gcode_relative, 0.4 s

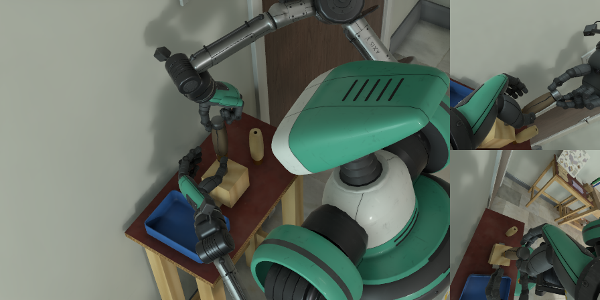R 471 -51 256, 4 16 -99, -28 -95 -16, 34, tips 15 22 125, 24 71 125, 6 72 126, -10 40 66, -21 39 60. L 463 1 188, 19 -98 0, -98 -19 -1, 48, tips 15 -15 124, 21 -78 126, 4 -79 125, -12 -79 122, -27 -81 109. Base. Camera -262 740 1493, 42 -46 -78, -80 -59 -9

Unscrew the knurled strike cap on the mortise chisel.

T1 G91 G1 X0.3 Y-0.3 Z-0.5 A0.0 B-0.1 C0.5 S22.8
T1 M100 (thumb) -0.2 6.3 0.0
T1 M100 (index) -0.5 -5.1 0.0
T1 M100 (middle) 0.0 -5.9 0.0
T2 G91 G1 X0.0 Y0.0 Z0.0 A0.0 B0.0 C0.0 S48.3
